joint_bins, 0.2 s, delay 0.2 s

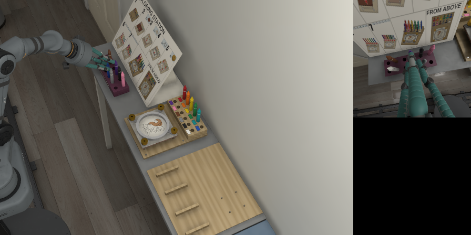R joints -75 44 17 103 -53 31 24, 595 338 955, 69 4 -72, 41 -84 34, 25. Torso joints 611. Base. Camera 299 -895 2295, 27 53 -81, 91 -41 4

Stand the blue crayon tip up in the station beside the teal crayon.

128 128 128 128 128 128 128 23 128 128 128 128
